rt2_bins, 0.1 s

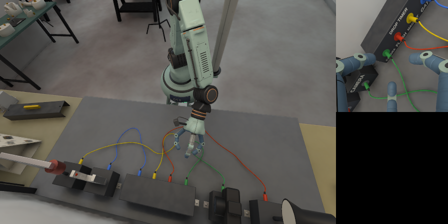R 487 98 133, 78 -20 -59, -61 -9 -79, 63, tips 0 -39 142, 35 20 142, -34 20 142. Base. Camera 683 114 753, -51 -18 -84, -18 98 -9

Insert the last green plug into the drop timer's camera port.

0 123 126 132 128 128 128 140 128 129 127 128 128 128 128 128 128 128 128 128
